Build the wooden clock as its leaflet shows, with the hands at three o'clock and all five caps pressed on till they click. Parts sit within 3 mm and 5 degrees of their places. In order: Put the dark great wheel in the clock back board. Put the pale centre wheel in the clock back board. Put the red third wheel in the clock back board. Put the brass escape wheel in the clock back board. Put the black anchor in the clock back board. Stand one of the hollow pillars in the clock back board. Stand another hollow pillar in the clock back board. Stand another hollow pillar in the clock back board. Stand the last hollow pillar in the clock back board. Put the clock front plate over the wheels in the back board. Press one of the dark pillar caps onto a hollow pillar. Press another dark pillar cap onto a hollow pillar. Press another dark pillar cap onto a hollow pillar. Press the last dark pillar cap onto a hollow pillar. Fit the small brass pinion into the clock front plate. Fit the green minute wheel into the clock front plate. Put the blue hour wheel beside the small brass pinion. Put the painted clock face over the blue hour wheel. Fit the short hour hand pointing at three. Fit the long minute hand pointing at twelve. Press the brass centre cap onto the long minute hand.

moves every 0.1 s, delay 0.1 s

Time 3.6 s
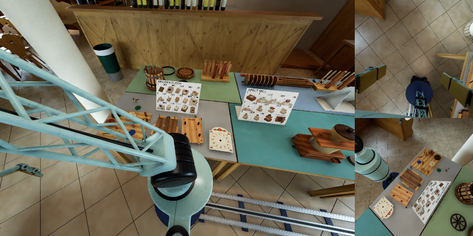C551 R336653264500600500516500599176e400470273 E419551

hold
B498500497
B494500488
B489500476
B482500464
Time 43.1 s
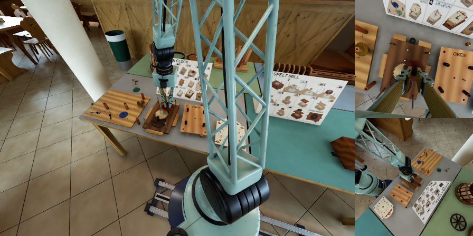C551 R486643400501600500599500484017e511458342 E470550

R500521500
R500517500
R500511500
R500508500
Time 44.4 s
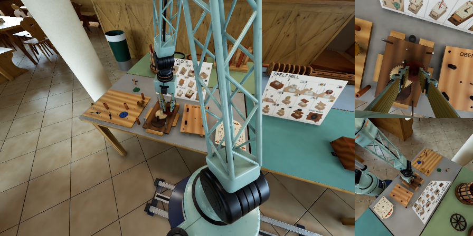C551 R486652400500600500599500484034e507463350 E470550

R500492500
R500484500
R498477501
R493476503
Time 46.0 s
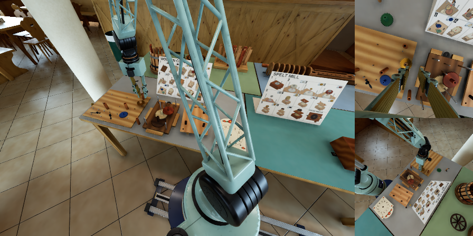C551 R438636419502600499599498484034e487469349 E470550

R482509506
R490508504
R496504502
R499502501501500502500
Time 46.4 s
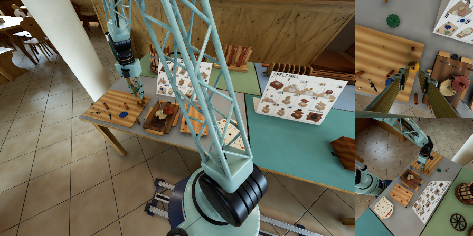C551 R432640421501600500599499484034e481474352 E470550

R500500500
hold
R500501500500500500493
R500509500
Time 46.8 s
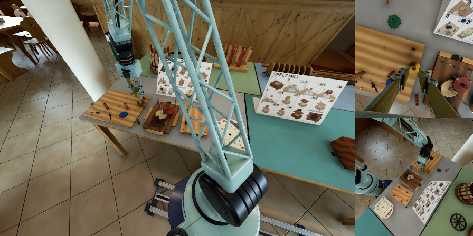C551 R432640421500600500599500484034e482473352 E470550

R500518500
R500525500
R500526500500500501500
R500521500
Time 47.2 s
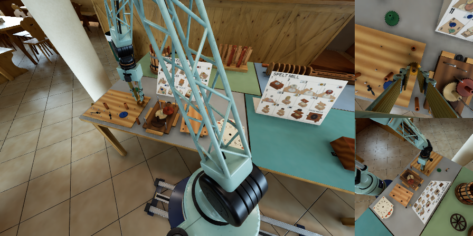C551 R431647421500600500599500484027e479477355 E470550

R500515500
R500506500
hold
hold
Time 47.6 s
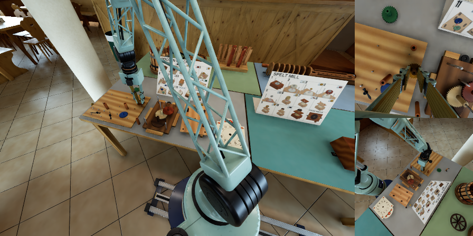C551 R432653421500600500599500484027e477480358 E470550

hold
R500500500500500500482
hold
hold
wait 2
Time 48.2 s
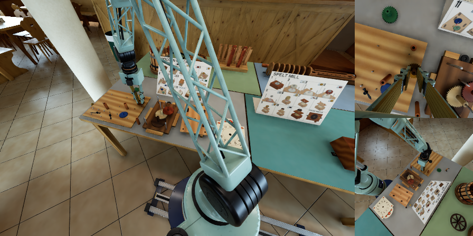C551 R432653422499600500599501484017e478480358 E470550

hold
R500499500
R500492500
R502484499
R512476497500498500500
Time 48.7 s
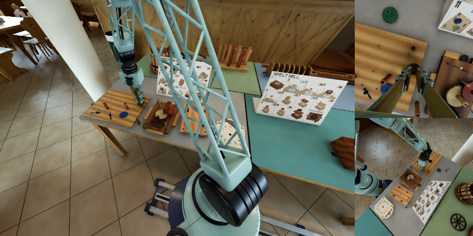C551 R432652421499600500599501484017e478479357 E470550

R523473494500497500500
R537474490499497500500
R546478488499496499500
R552484487499496499500
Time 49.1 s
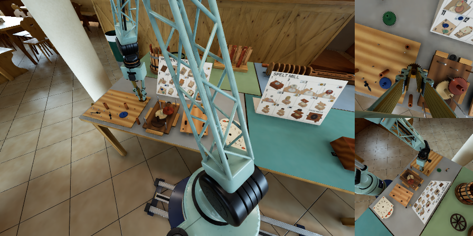C551 R440641419499600501599501487017e487471351 E470550

R552488486499496498500
R551491487499496498500
R547494488499496498500
R540498490499497498500
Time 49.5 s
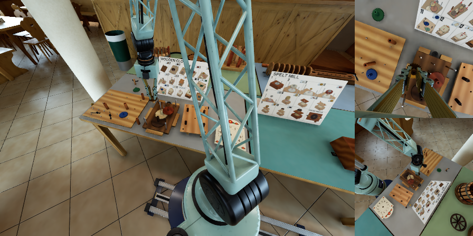C551 R462636413498600501600502493017e501462345 E470550

R532501491499497498500
R522502494
R514502496
R507501498
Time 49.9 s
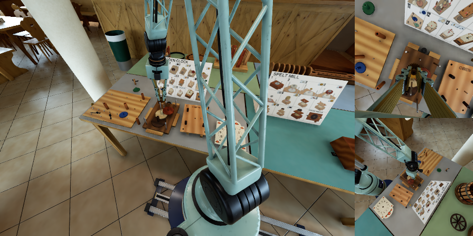C551 R476635410498600501600502498017e508459342 E470550

hold
hold
R499500501500500499500
hold
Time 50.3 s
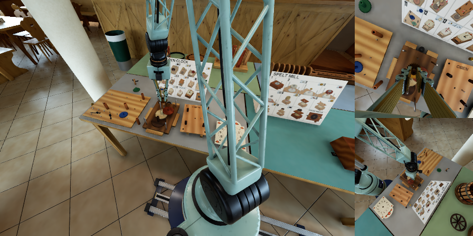C551 R478636409499600500600501497017e508458342 E470550

hold
R501503500500500501500
R501506500
R501508500500500501500
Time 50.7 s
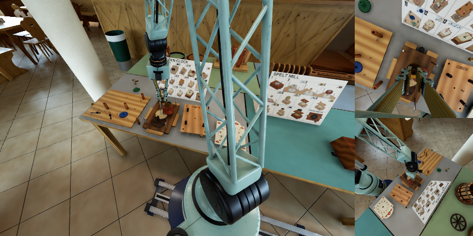C551 R478636409500600500600500497017e508459343 E470550

R500507500
R500507500
R500509500
R500515500
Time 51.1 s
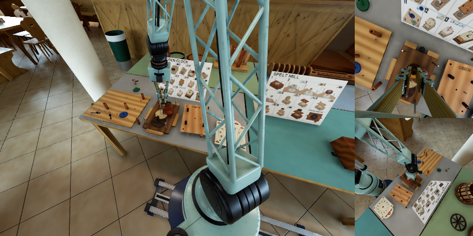C551 R478639409499600500600501497017e508460345 E470550

R500520500
R500521500
R500517500
R500512500
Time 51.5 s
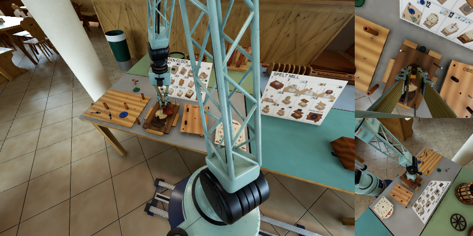C551 R478647409499600500600501497017e505464350 E470550

R500508500
hold
hold
R500501500500500500517
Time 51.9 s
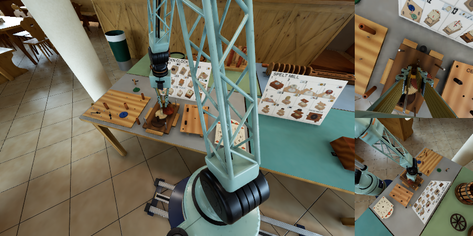C551 R478650409499600500600501498017e504465353 E470550

hold
hold
hold
R500498500
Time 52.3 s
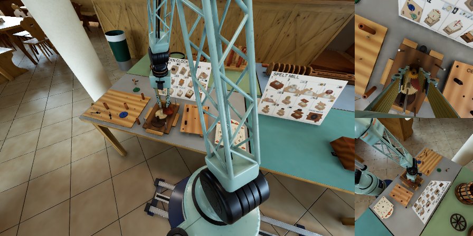C551 R478651409499600500600501498034e504466353 E470550

R500491500
R499483501
R495475506500501500500
R489473513500503500500
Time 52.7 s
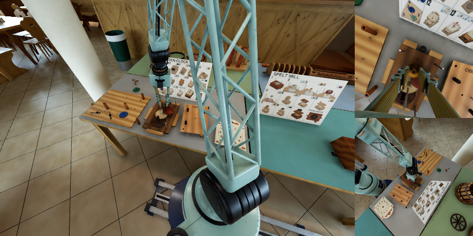C551 R478647410499600500600501498034e505464350 E470550

R479476524501505500500
R470482534502508500500
R464488541502509499500
R463491542502510499500
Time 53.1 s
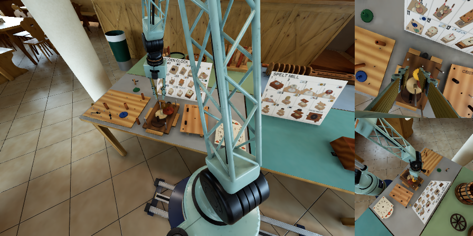C551 R470637419499600502600501490034e504463348 E470550

R462494543503510500500
R462497543504510500500
R462498543504509500500
R462500544504509500500
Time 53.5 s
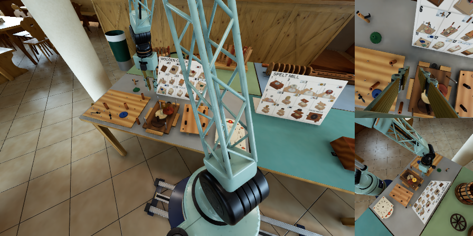C551 R454634436501600504597500476034e495470356 E470550

R462501544505509501500
R461502543505510500500
R462503544505510500500
R462505544504509500500
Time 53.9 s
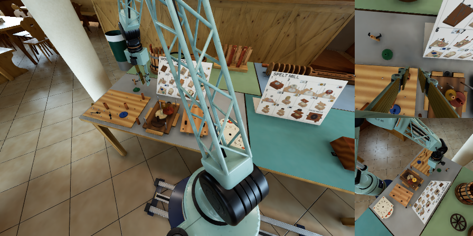C551 R439633454504600507593499463034e485481365 E470550

R462505544505509500500
R461506544505509500500
R462507543505509500500
R462509543505510499500
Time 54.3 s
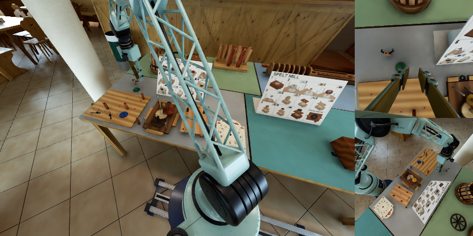C551 R423634472507599509587499451034e474497376 E470550

R464510541505509499500
R466512539504508499500
R473512533504506500500
R478512527
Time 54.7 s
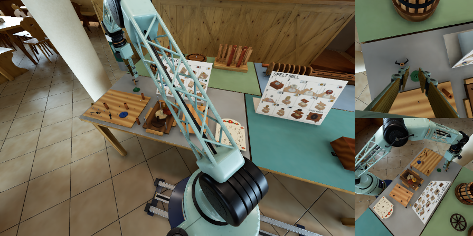C551 R408637489511599511580498439034e462519386 E470550

R485509518503501501500
R490508512
R495505506
hold
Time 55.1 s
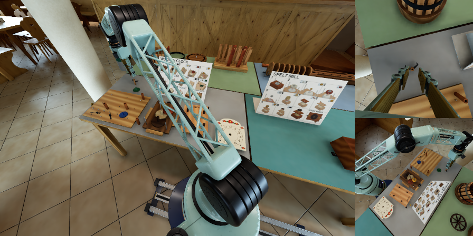C551 R402641497512599512577499437034e457533391 E470550

hold
hold
R499509500501500500500
R499518500502500500500
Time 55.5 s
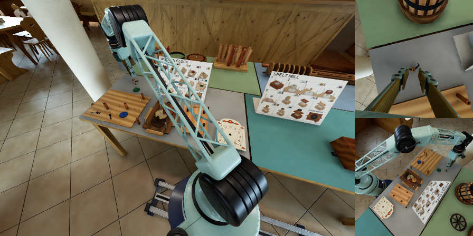C551 R401641498511599513578500437034e457533391 E470550

R499527500
R500527499
R500522500
R500515499
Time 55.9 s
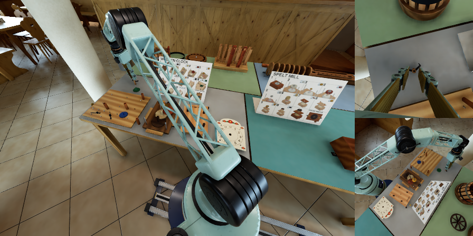C551 R401651498511598515578501437034e456535392 E470550

R500506500501500500500
hold
hold
hold
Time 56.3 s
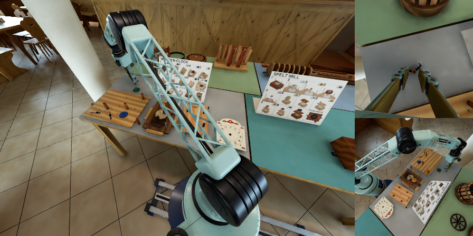C551 R401655497511598515578501437034e456537392 E470550

R500500500500500500474
hold
hold
hold
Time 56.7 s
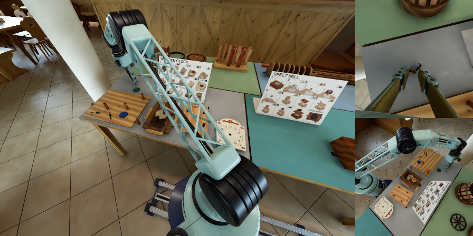C551 R401655497511598515578501437033e456536392 E470550

hold
hold
R500498500
R501491500
R503483499500499500500
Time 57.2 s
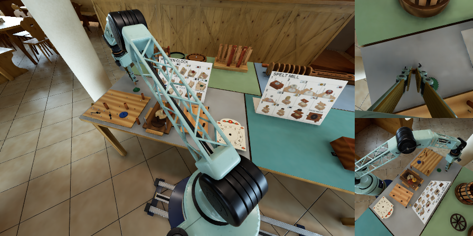C551 R401655497511598515578501437014e456536392 E470550

R508479496500494500500
R512480493499488500500
R515483491499484500500
R516486489499482500500
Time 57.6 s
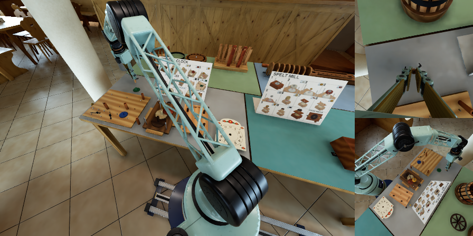C551 R404647496510598517583501444014e459528389 E470550

R517489488499481500500
R517489488499481500500
R518490487499481500500
R518492486499481499500
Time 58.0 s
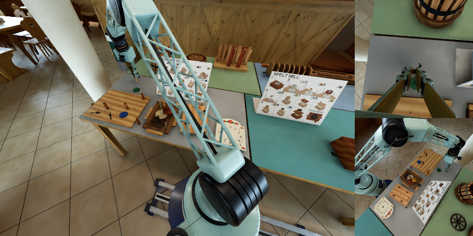C551 R411642491505598519595501469014e466513384 E470550

R518493486499481499500
R517493486499481499500
R517493486498481500500
R518494486498481500500
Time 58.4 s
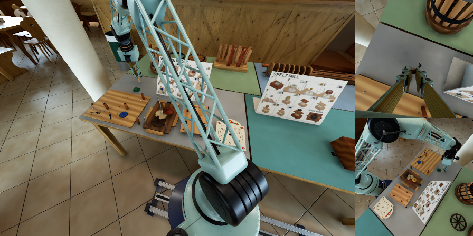C551 R418639485500598520600500497014e473502379 E470550

R518494486498481500500
R518495485499481500500
R518495485499481499500
R518496485499481499500
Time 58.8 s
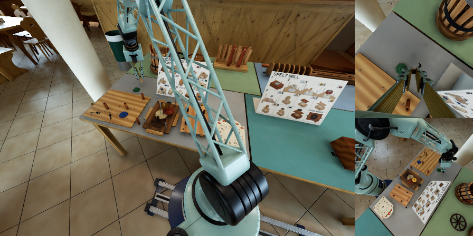C551 R425637479494598519597501525014e480493376 E470550

R517496485498481499500
R517496485499481500500
R518496485499481500500
R518496484499481500500
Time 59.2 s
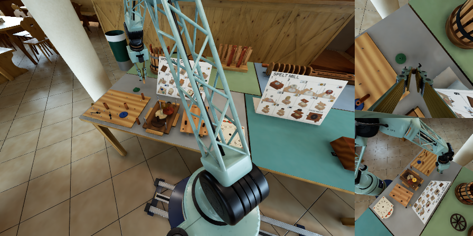C551 R433635473490598517586500551014e487486372 E470550

R517496485499481499500
R518497485498481499500
R518498485498480499500
R518497484499480500500
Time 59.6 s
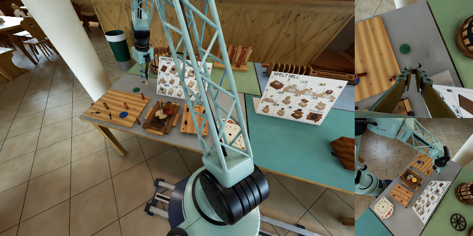C551 R440634467486598514568499573014e493481369 E470550

R517498484499481500500
R517498484499481499500
R517498484498480499500
R517498484499481499500
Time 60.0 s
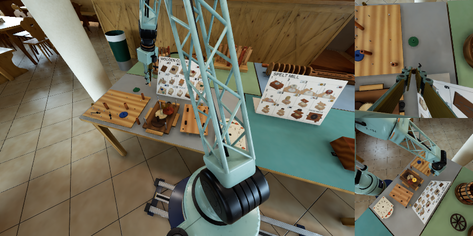C551 R447633460483598509545499590014e499477367 E470550

R518498484499481500500
R517498484499481500500
R517498484499480499500
R516500484499480499500
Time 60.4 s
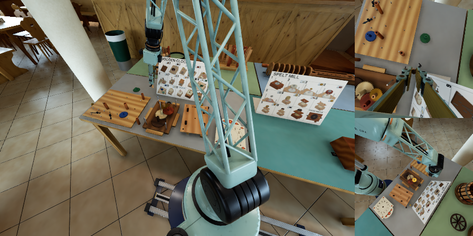C551 R454632453481598504518499598014e504474365 E470550

R517500484499481499500
R517500483499481499500
R517499483499481499500
R517499483499481499500
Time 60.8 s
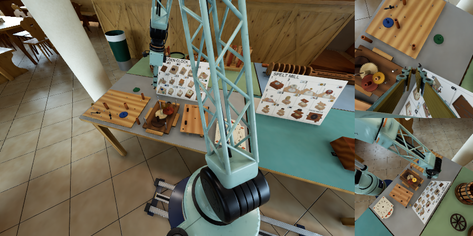C551 R461632446481598499489499599014e508471363 E470550

R516500483499481499500
R516501483499480499500
R516501482499480499500
R516501482499481499500
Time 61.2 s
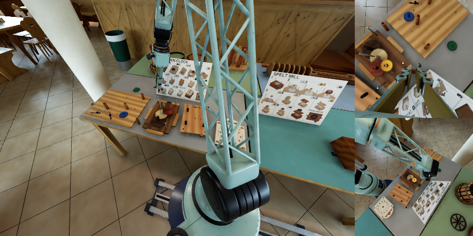C551 R468632439483598494461499592014e511469361 E470550

R515501483499481499500
R515502482499481499500
R514503482499481499500
R513503482499483499500
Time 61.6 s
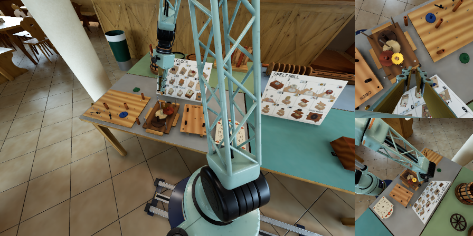C551 R475632431486598490437499578014e513467359 E470550

R512504482499487499500
R511505481499491499500
R508505483
R505504488500498500500
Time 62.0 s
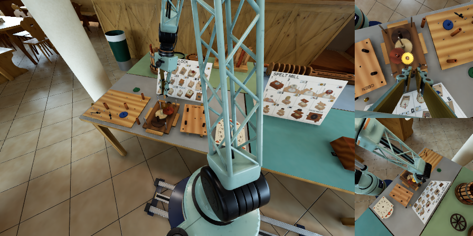C551 R480634424488598487423499563014e514466357 E470550

R502502494
R501501498
hold
hold
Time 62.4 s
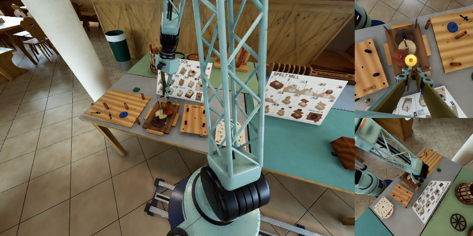C551 R481635420489598487422499562014e515465356 E470550

R500502500499502499500
R500504499499504499500
R500505500499504499500
R500504500
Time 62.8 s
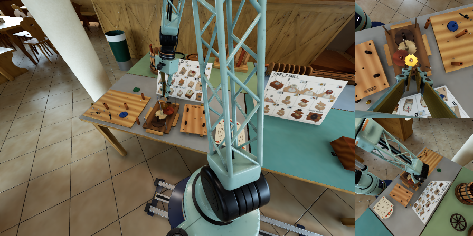C551 R481636420489598486423501564014e514465356 E470550

R500505500
R500506500
R500508500
R500511500
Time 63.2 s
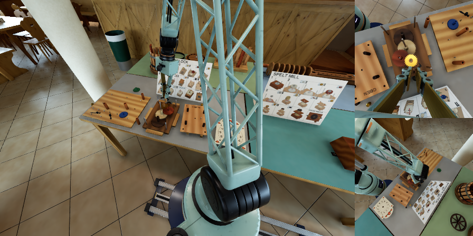C551 R481638420489598486424501566014e514466358 E470550

R500517500
R500521500
R500519500
R500514500
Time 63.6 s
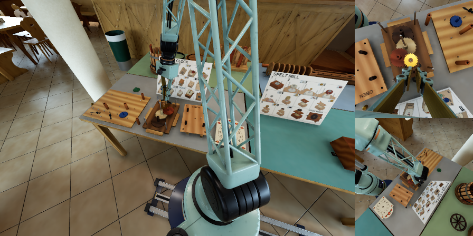C551 R481645420489598485424502565014e512470362 E470550

R500510500
R500507500
R500503500
hold
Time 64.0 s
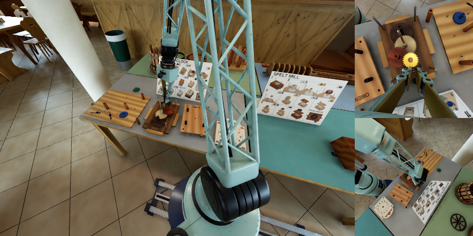C551 R481650420489598485425501566014e512472365 E470550

hold
R500501500500500500522
hold
hold
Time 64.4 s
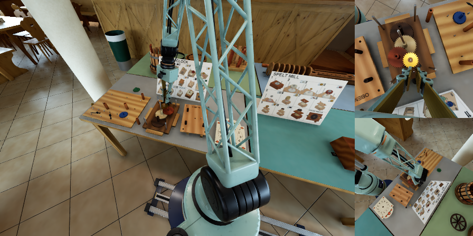C551 R481650420489598486425501566014e512472365 E470550

hold
hold
hold
R500495500
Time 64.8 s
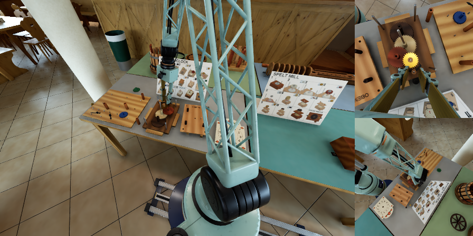C551 R481650420489598486425501566036e512472365 E470550

R500487500
R498477501501501500500
R493471504501503499500
R482469508502505498500
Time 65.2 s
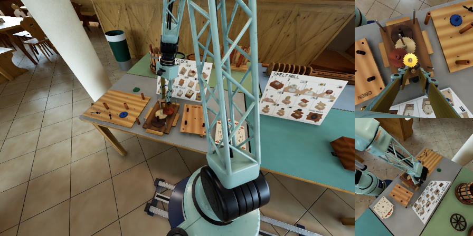C551 R481643420489599487425500566036e512469362 E470550

R467473514502508497500
R456481518503509496500
R450488522503510496500
R448495522504510497500
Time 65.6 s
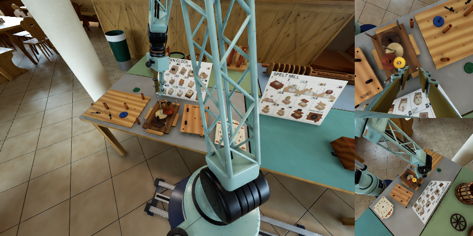C551 R467633427493599492433501575036e507466356 E470550

R448501523504510497500
R449505522504510497500
R451508521504510498500
R458511517504509499500
